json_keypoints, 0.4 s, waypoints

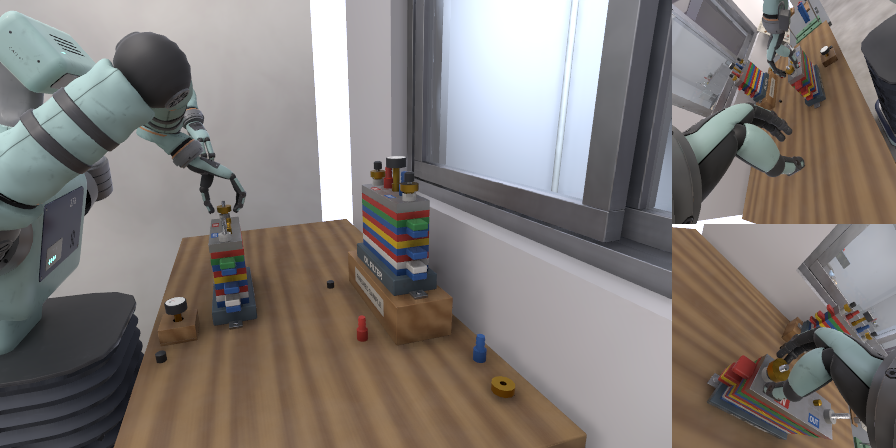R 420 70 981, 0 0 -100, 99 -12 0, 38, tips 12 14 104, 20 64 105, 5 65 105. L 371 340 1041, 0 0 -100, -50 87 0, 34, tips 13 -16 104, 20 -62 105, 5 -63 105. Base. Camera 450 -800 1180, 23 93 -28, 97 -25 -5
{"right": {"points": [419.7, 70.5, 1101.1, 391.4, 73.8, 980.9, 449.0, 66.9, 981.2], "thumb": [12.2, 14.2, 104.2], "index": [20.0, 64.5, 105.3], "middle": [5.0, 65.0, 105.2]}, "left": {"points": [371.0, 339.9, 1161.3, 357.4, 363.1, 1041.2, 384.6, 316.0, 1041.3], "thumb": [12.8, -15.7, 104.2], "index": [20.4, -62.5, 105.5], "middle": [5.0, -63.0, 105.5]}, "base": [0.0, 0.0, 0.000]}

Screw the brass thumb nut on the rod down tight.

{"right": {"points": [420.0, 69.6, 1101.4, 398.0, 51.0, 981.4, 442.4, 88.6, 981.5], "thumb": [12.4, 13.9, 104.2], "middle": [5.0, 64.7, 105.2]}, "left": {"points": [371.4, 339.9, 1161.4, 357.7, 363.2, 1041.4, 385.0, 316.0, 1041.5], "thumb": [13.0, -15.8, 104.2], "middle": [4.9, -63.1, 105.4]}, "base": [-0.2, 0.0, 0.000]}
